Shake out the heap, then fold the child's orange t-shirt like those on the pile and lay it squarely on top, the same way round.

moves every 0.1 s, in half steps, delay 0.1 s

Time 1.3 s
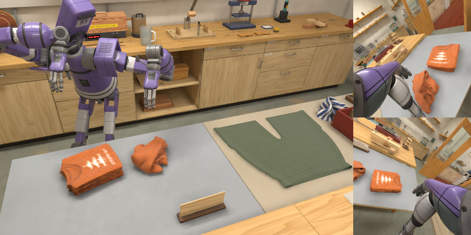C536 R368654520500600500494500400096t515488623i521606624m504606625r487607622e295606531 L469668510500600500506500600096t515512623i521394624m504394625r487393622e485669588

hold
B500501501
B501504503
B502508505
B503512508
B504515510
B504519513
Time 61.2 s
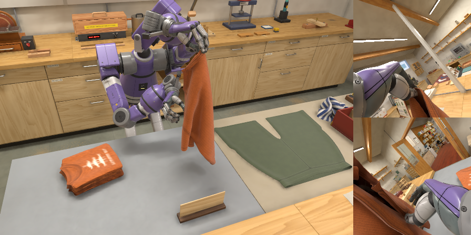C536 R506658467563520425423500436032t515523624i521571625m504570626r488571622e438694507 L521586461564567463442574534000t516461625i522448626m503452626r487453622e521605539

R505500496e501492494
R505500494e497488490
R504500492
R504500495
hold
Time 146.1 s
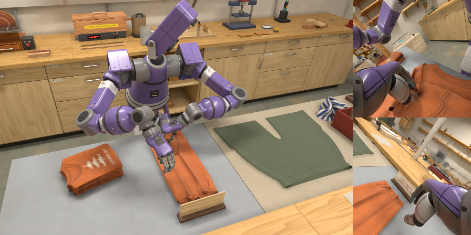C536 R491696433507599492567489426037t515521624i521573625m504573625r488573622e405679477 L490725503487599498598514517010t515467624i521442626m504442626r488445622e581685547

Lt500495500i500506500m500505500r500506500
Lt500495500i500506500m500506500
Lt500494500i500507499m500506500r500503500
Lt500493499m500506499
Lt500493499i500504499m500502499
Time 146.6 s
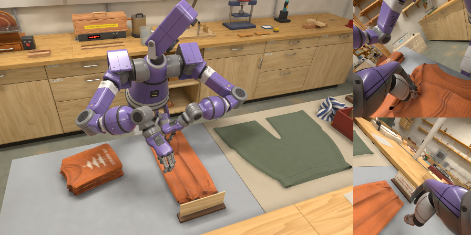C536 R491696433507599492567489426037t515521624i521573625m504573625r488573622e405679477 L490725503487599498598514517001t515464625i521448626m504448626r488452622e581685547

Lt502479492i498513495m500506496
Lt504463482i497523489m501511493
Lt506454472i496529484m501515491
hold
hold
hold
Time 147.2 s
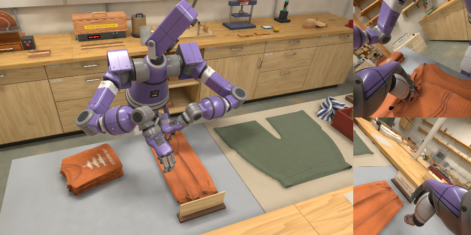C536 R491696433507599492567489426037t515521624i521573625m504573625r488573622e405679477 L490725503487599498598514517000t515461625i522448626m505451625r488453622e581685547

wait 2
L504496499500502503500t506455473
L508494501499504506500
L512492503499506506500
L515492503499506506500
L516492505501506507500
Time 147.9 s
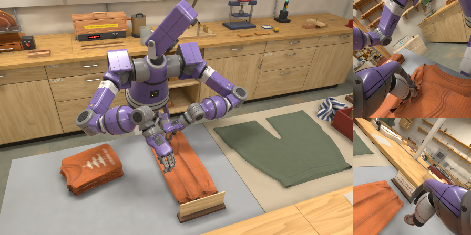C536 R491696433507599492567489426037t515521624i521573625m504573625r488573622e405679477 L492724503483599498598517514000t516461625i522448626m504451625r488453622e583684549

L516494505501508507500m501513493e512492516
L518496504499508508500e511492514
L520496503499508508500i495530484
L519498505499510508500
L519502505499510508500
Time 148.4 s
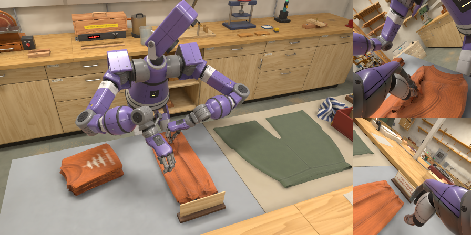C536 R491696433507599492567489426037t515521624i521573625m504573625r488573622e405679477 L496722504476597498597524507000t516461625i522448626m504453625r488453622e586683554

L518504504501508507500
L518504504502508509500
L517506502501508507500
L517506502499508508500
L512506503499506506500
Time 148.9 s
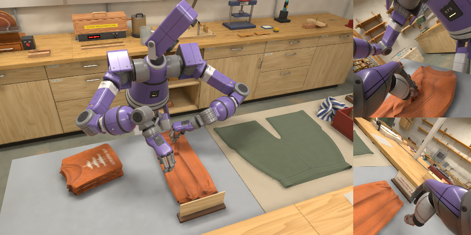C536 R491696433507599492567489426037t515521624i521573625m504573625r488573622e405679477 L501723505468595500595532499000t516461625i522448626m504453625r488453622e586684557

L510508503501504504500
L506504501500502503500
hold
L500500500
hold
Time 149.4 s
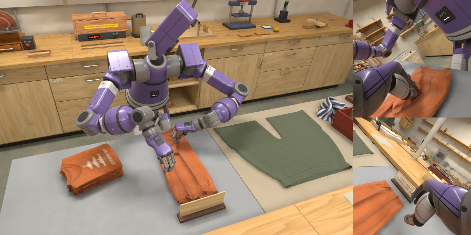C536 R491696433507599492567489426037t515521624i521573625m504573625r488573622e405679477 L502724506465594501594535497000t516461625i522448626m504453625r488453622e586685559

hold
L497502500
hold
L494502499
L490504497
L488504497
L488504497
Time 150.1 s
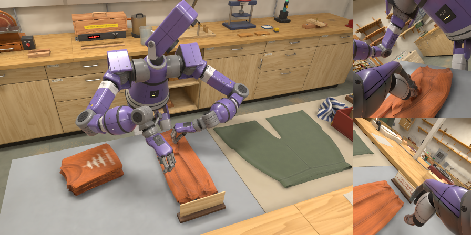C536 R491696433507599492567489426037t515521624i521573625m504573625r488573622e405679477 L501725505465594501594535497000t516461625i522448626m504453625r488453622e586685558

L489504499
L489504499500502500500
L492504499
hold
hold
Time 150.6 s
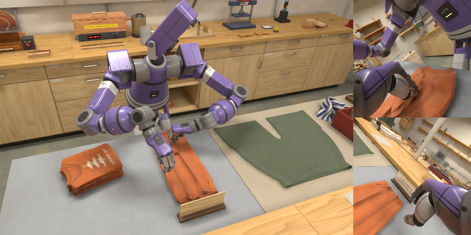C536 R491696433507599492567489426037t515521624i521573625m504573625r488573622e405679477 L498726505465594502594535496000t516461625i522448626m504453625r488453622e584687556

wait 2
L496500498
L493500498
L490500497500500497500
L489500499
L490500497
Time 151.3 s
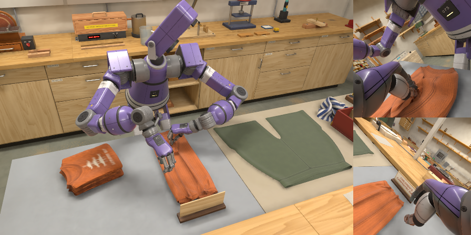C536 R491696433507599492567489426037t515521624i521573625m504573625r488573622e405679477 L497726504466594502594534496000t516461625i522448626m504453625r488453622e584687555

L493500498500498500500
L496500498
hold
hold
L500500500499500498500i495530484
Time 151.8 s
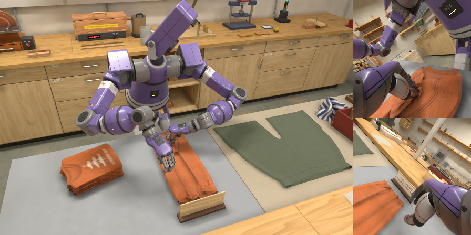C536 R491696433507599492567489426037t515521624i521573625m504573625r488573622e405679477 L495726504467594502594533497000t516460625i522448626m504453625r488453622e583687553

L502498499498500494500t504468484i497519491m501503497r499494501
L504498499499500493500t501496496i499498498m500487500r499485501
L504498499501500492500t500517500i499483500m500478501r499477500
L506498501501502492500t500521500i500481499m500480501r500484499e504484492
L507498499498502491500t500521501i500482499m500485500r501490499
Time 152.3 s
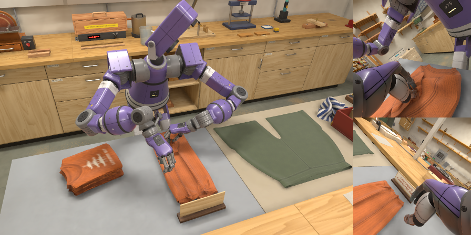C536 R491696433507599492567489426037t515521624i521573625m504573625r488573622e405679477 L496725504473596501596527496023t516472624i521434626m504434625r487432622e583685552

L510498500498500491500t499508500i500493499m500494500r501495500
R501502502 L511498501500498490500i500499500
L514498502500498490500t500499500
L517500502500498490500
R502500499 L520500503501498489500i500501500
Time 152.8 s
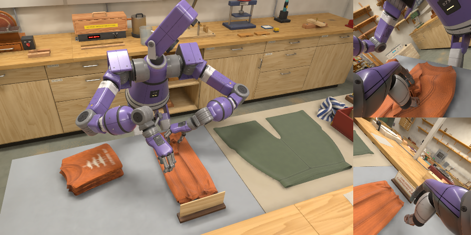C536 R491696433507599492567489426037t515521624i521573625m504573625r488573622e405679477 L500725504481598500598519497037t515479624i521427625m504427625r487427622e585682552

L520498503501498489500
L518498501500498490500
R502502499 L520498500500496490500
L520498500499496488500
R502502499 L517496499500494490500
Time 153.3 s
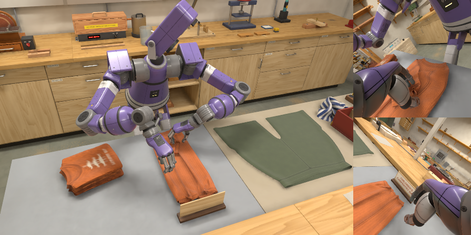C536 R491697433507599492567489426037t515521624i521573625m504573625r488573622e406679477 L505725504490600500600510500036t515479624i521428625m504427625r487427622e586679552

R500502497 L514488499501490492500
R502502496 L513480497501486494500
R503502498 L513474497501484494500
L513472497501484494500
R503502498 L514474495501482494500
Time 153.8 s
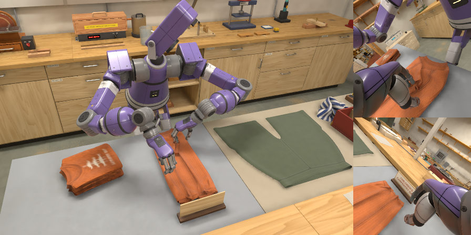C536 R492697432507599492567489426037t515521624i521573625m504573625r488573622e406679477 L510719504498600500599503512036t515479624i521428625m504427625r487427622e588675554

R503504498500502500500 L517474492500478497500
R505504496 L523474487500472500500
R503504498503502500500 L527474482498470501500
R505502496 L533472477498468501500
R505502496501502502500 L535470473498468501500
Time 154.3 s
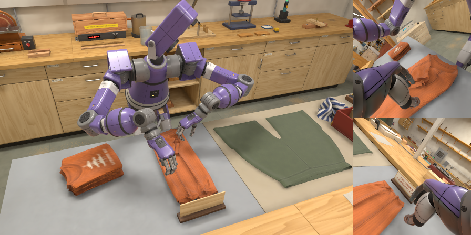C536 R493698431507600493566490425037t515521624i521573625m504573625r488573622e408680477 L516712500499600499593502537036t515479624i521428625m504427625r487427622e591670559

R505504496 L537470469500466503500
R505504496 L537472463498466504500e508478514
R506504495501502502500 L538474461497468502500
R506504495 L541474458498468501500
R506504495 L540474457498468501500
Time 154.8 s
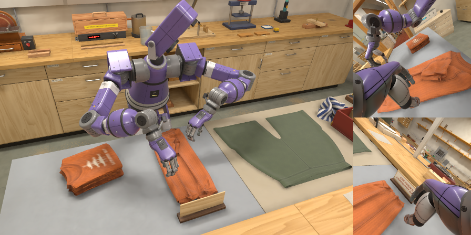C536 R494699430505600494565492424037t515521624i521573625m504573625r488573622e409680476 L525705491497600497579504561036t515479624i521428625m504427625r487427622e593666562

R505504496 L537478453498466501500
R505504496503502500500 L531484456497468502500
R505504496 L529486455497468502500
R506504495 L526490455498468501500
R505506496 L521496456498470501500
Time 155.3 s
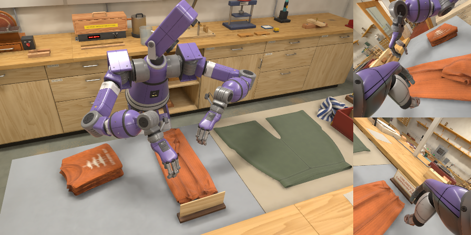C536 R496700429505600495564493423037t515521624i521573625m504573625r488573622e412680476 L535700477496600494555507583036t515479624i521428625m504427625r487427622e593665559

R505506496501502502500 L516500455498472501500
R505506496 L515500453500474500500
R506506495500502500500 L512500453502476499500
R505508496500502500500 L510502454502474499500e487498464
R505508496 L506504452500474500500e485496461
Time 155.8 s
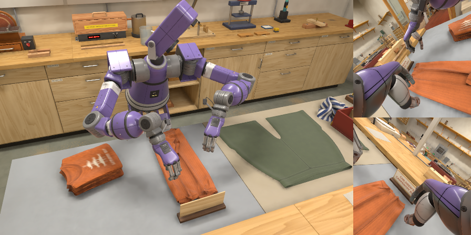C536 R497702428505600496563494422037t515521624i521573625m504573625r488573622e413680475 L538700466497600494535506593036t515479624i521428625m504427625r487427622e590666553

R505506496501502502500 L506506452500476500500
R506508495 L505508451500476500500
R505508494500502500500 L502510448500476500500
R504508495500502500500 L500512447500476497500
R504508495 L498512451500476497500
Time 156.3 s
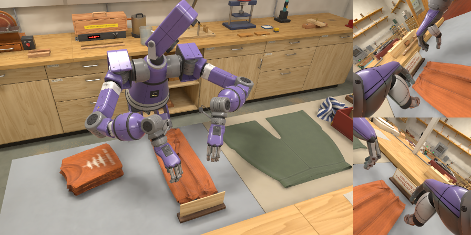C536 R498704427504600496562495421037t515521624i521573625m504573625r488573622e415681475 L539702453498600495513506599036t515479624i521428625m504427625r487427622e585667542

R503504498 L498508468500484500500
hold
hold
hold
hold
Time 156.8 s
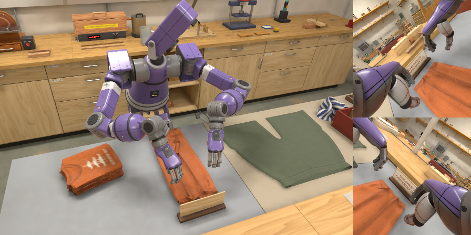C536 R499704426504600496561495421037t515521624i521573625m504573625r488573622e416681475 L539704447499600495504505600036t515479624i521428625m504427625r487427622e581668536

hold
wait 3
R508508497500502500500t500502500m500499500r500498500 L499508488500498500500t500498500i500501500m500502500r500501500
R517514492501502502500t500504499m499500500 L499516476500496500500t500495500i500503500
R523522487501502502500t501511498i500496500m500498500 L498522468502496499500t500498500i500501500
R525524486501502502500t500500501i500501500m500501500 L499526466502494499500t500495499i500504499m500502499
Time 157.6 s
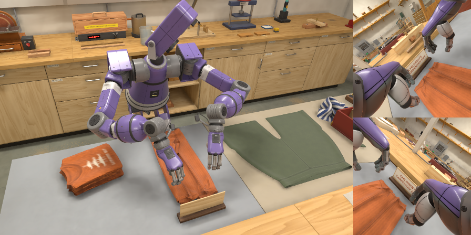C536 R502707425503600497560496420032t515525623i521572625m504572625r488571622e419681475 L539706443500600495502505600031t515476624i521430625m504429625r488428622e579669533

R526528488501504502500t500506499i500497500m500498500 L497530464502494499500t500501500i500499500m501500500
R524528489t500495501i500500501m500499500 L499532466502494499500i500499500m500499500
R523530487501504502500 L500532467502492499500
R521534488t500495501 L498534468501492502500
R518534491500502500500 L498534474501492502500
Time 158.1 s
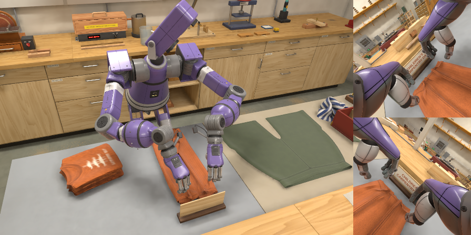C536 R507714422501600498558498419032t515524624i521571626m504571625r488571622e426683475 L538714435500600497496503600032t515476624i521429625m504429625r488428622e573671528

R512534493501504502500 L500534480502494499500t500501500
R508532494 L499534486502496499500e486506488
R506534495e505506504 L501534489
R504532495 L501530492
R503528498 L499528493
